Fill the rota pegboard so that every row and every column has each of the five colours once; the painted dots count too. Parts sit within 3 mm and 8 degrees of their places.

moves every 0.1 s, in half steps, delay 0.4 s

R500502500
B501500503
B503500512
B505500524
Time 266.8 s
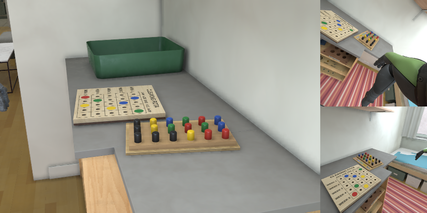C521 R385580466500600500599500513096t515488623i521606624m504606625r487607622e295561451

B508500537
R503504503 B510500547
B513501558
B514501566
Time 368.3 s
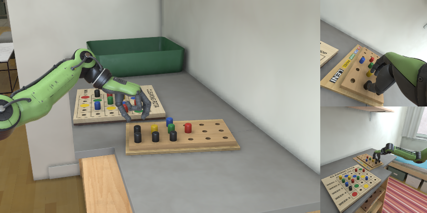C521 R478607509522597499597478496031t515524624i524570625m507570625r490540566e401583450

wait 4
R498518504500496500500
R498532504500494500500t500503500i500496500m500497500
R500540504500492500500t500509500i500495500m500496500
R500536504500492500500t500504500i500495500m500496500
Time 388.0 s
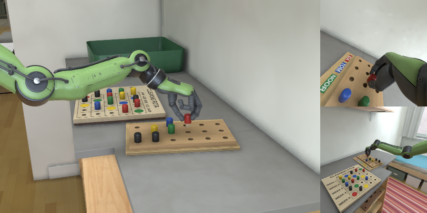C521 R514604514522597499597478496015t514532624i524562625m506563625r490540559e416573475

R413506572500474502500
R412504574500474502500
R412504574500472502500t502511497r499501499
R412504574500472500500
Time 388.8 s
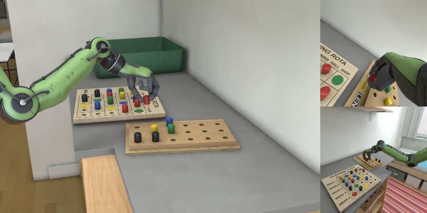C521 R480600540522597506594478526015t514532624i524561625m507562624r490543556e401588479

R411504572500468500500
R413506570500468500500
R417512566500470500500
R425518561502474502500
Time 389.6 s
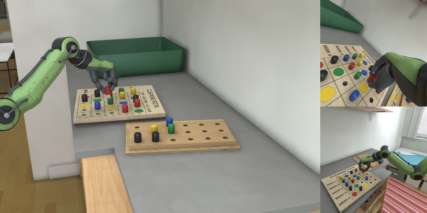C521 R445601568517597514574478563015t514532624i524561625m507562624r489543555e379598495

R496514504
hold
hold
R500502500
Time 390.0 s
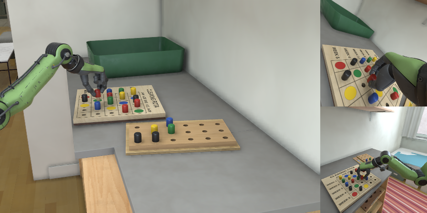C521 R438607574516597516568478570015t514532624i524561625m507562624r489543555e373599497

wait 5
R498506500
R498510500500502502500
R498514500
R500514500
R500514500
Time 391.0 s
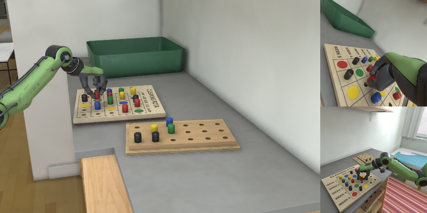C521 R437608574515597516568478570015t514532624i524561625m507562624r489543555e373599497

R500514500
hold
hold
hold
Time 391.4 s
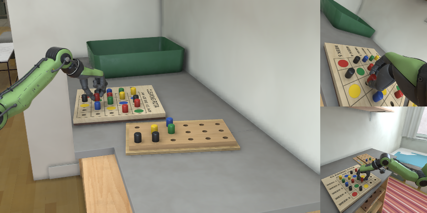C521 R437611574514598516568478570015t514532624i524561625m507562624r489543555e372600496

R500508500
R500514500t502508498i499495499m499497499
R500516500t501503500i500498500m500499500
R500512500t500499500i500501500m500501500
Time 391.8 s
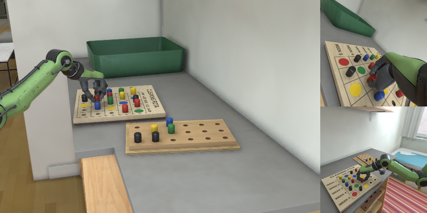C521 R437612574514598516568478570015t514532624i524561625m507562624r489543555e372600496

Rt500498500i500502500m501502500
R500502500t500497500i500503500m500503500
R500490500t500496500i500504500m500504500
R500476498t500494500i500506500m500506500r500498505
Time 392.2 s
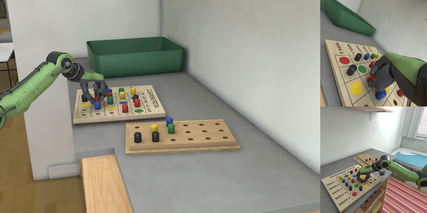C521 R437614574514598516568478570017t515531625i524562626m506563625r489543555e372600496

R509460487500504500500m500504500r500499505
R522454470500512500500r501499505
R542464443500522500500r501499506
R556480420500528500500
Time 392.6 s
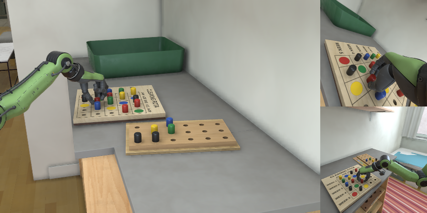C521 R437612574515598516569478570026t515526625i524567626m507567625r489542556e372600496

R565494406498534500500r500499504
R567500407500534500500
R569502407500536498500
R567502407500536500500
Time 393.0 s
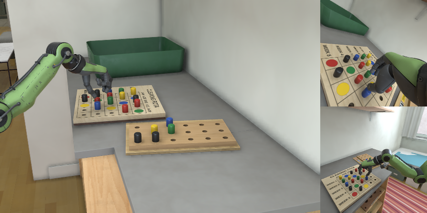C521 R447604561517598514579478557031t515524624i524570626m507569625r490540565e380599489

R567502405498538500500
R567502405498538500500
R567502407498538498500
R567502409500538498500
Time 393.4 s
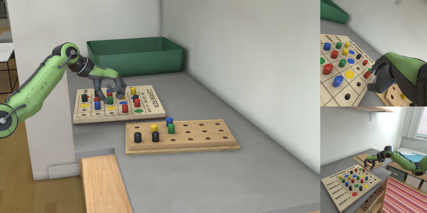C521 R459604543520598510590478538031t515524624i524570626m507569625r490540566e390595473

R567502409500540498500
R567502409498540500500
R564504412498538500500
R560506420498536500500
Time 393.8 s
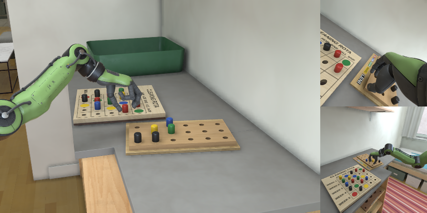C521 R473604524522598504597478513031t515524624i524570626m507569625r490540566e399588460

R549508431500528498500
R538512445500522498500
R525516464498512500500
R513516481498506500500
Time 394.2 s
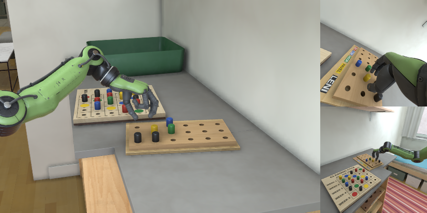C521 R486605505522598497597478486031t515524624i524570626m507569625r490540566e405581454

R506510494
hold
R500504502
hold
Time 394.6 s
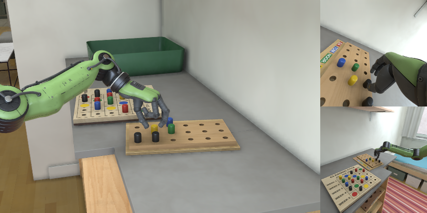C521 R492607497521597494595478476031t515524624i524570626m507569625r490540566e407578452

R500506504
R500518506500496500500
R500534506500492500500t500505500i500495500m500497501
R500540504500492500500i500494500m500496501
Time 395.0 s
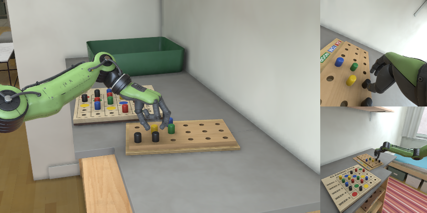C521 R492607496522597494594478476031t515524624i524570626m507569625r490540566e407578451

R500536502500492500500t500505500i500494500m500495500
R500524504t500505500i500495500m500494500
R500514504500496500500t500504500
R500508504t500502499i500498499m500499499
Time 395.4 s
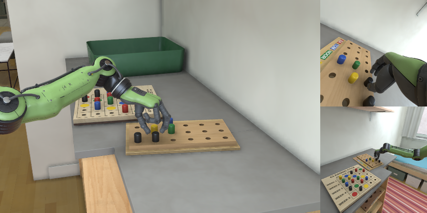C521 R492612496522597495595478480025t515527624i524566626m507567626r490540566e406579451

Rt501506498i499496498m500498498r500500499
R500508502500500500500t502510497i499494498m499496498r500500497
R500504502
R500496504500502500500r500500497
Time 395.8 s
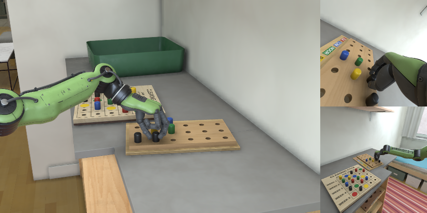C521 R492615496522597496596477483017t515530624i524562625m507563625r490540566e405580450

R500486504500506500500t501510498i499494499r500500497
R500468504500508500500
R499454508500510500500t501510497i499493498m500496499r500500497
R490448529500502500500
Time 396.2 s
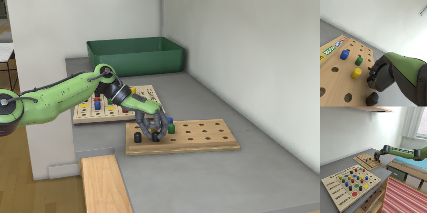C521 R492614496522597495596478482015t515531624i524562625m506561625r490540562e405580450

R478454553500490500500r500501497
R468468576500476500500
R461484589500468500500
R459496597500464500500r500501499
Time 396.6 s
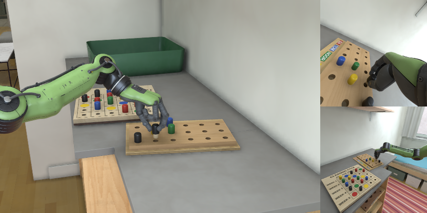C521 R492605498522597495595478478015t515531624i524561625m506561625r490540559e407578452

R459502597500462500500
R459504601500462500500
R456504603500464500500r500501499
R456504605500464500500
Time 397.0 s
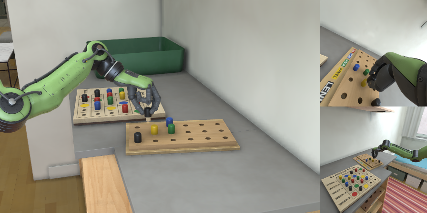C521 R483600517522597500597478501015t515531624i524561625m506561625r490542557e406583460

R456504603500466500500
R456506603502468500500
R456506603502468500500
R459512595500470500500
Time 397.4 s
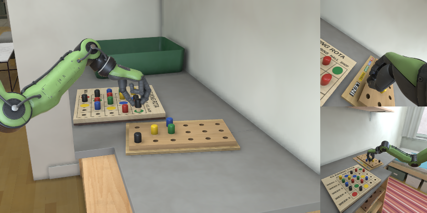C521 R476600535522597505595478523015t515531624i524561625m506561625r490543556e401588472

R462518585500474500500
R471528568500480500500
R478534549500486500500
R488532527500492500500
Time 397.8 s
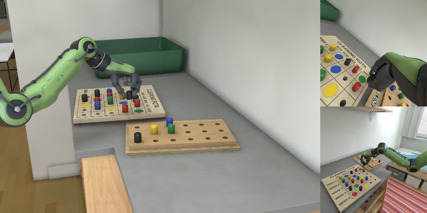C521 R467602557520598510586478546015t515531624i524561625m506561625r490543556e395591487

R493524512502496500500
R496516504
R498508502
hold
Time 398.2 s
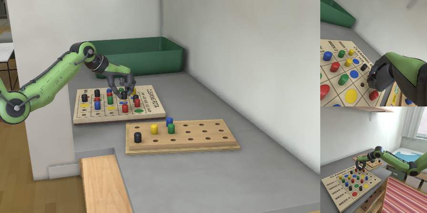C521 R463607566518598512581478554015t515531624i524561625m506561625r490543556e391593494

hold
R500506502
R500510500
R500512500
R500512500t500510497m501497499
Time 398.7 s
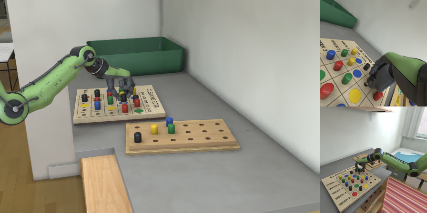C521 R463608566518597513581478554015t515531624i524561625m506561625r490543556e390593494

R500514502
R498514502500498500500
R498510502
hold
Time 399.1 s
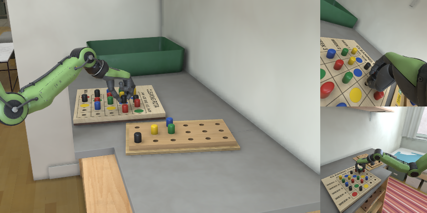C521 R463610566518597513581478554015t514531624i524561625m506561625r490543556e390593493

R500502500500500500500
hold
R500504500
R498508502
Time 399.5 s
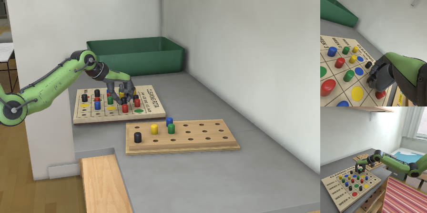C521 R463612566518597513581478554015t514531624i524561625m507561625r490543556e389594493

R498514502t502508498i499495499m500498499
R498514502t501503500i500498500m500499500
R500512500t500499500i500501500m500501500
Rt500498500i500502500m500502500
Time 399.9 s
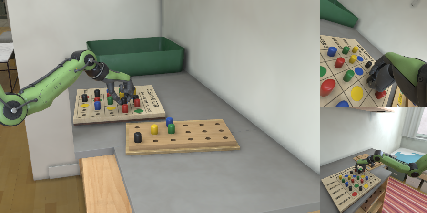C521 R463612566518597513581478554015t514531624i524561625m507561625r490543556e389594493

R500502500t500497500i500503500m500503500
R498490502t500496500i500504500m500504500
R500476500t500495500i500507500m500506500r500498504
R509462489500506500500t501496500i499506500r500497506
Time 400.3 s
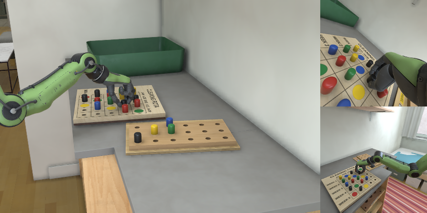C521 R463614566518597513581478555019t514529624i524563626m507563625r490543556e389594493

R520454471500512500500r500497507
R540464447500520500500r500499506
R558480424500528500500m499501500r500501504
R567494411500532500500
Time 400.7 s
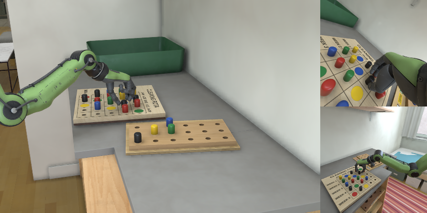C521 R464608565519597512582478552030t514524624i524570626m507569625r490540560e390593493

R567500409500532500500
R569502409498532500500r500500501
R569500411500532500500
R569500409500532498500
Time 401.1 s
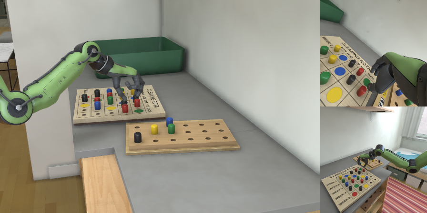C521 R474604551520597509590478538031t515524624i524570626m506570625r490540565e398590484

R567502409500532498500
R564504412498530500500
R560506420498528500500
R551510433500522500500
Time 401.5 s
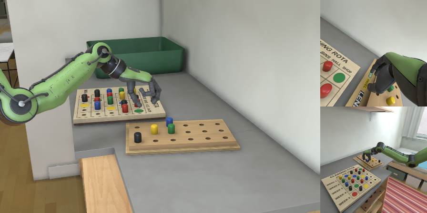C521 R490604530522597503596477514031t515524624i524570626m506570625r490540566e405585474

R540512447500516500500
R525514466500510500500
R513516481
hold
